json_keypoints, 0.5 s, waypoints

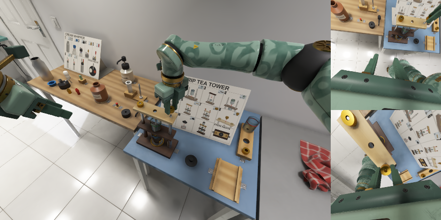R 494 -52 293, 0 0 -100, 61 -80 0, 26. L 412 263 388, 38 -32 -87, -62 -78 1, 42. Base. Head -4 45. Camera 126 -5 663, 70 -5 -71, -7 -100 0
{"right": {"points": [494.5, -51.8, 412.6, 480.4, -33.2, 292.6, 508.3, -70.0, 292.5]}, "left": {"points": [366.5, 300.8, 492.4, 393.0, 238.4, 388.6, 431.6, 287.1, 387.7]}, "base": [0.0, 0.0, 0.000], "head": [-0.067, 0.794]}

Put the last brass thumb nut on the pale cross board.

{"right": {"points": [494.5, -52.2, 400.4, 488.6, -43.9, 280.4, 500.7, -59.8, 280.4]}, "left": {"points": [366.1, 300.5, 492.6, 392.6, 238.1, 388.8, 431.2, 286.8, 388.0]}, "head": [-0.065, 0.795]}
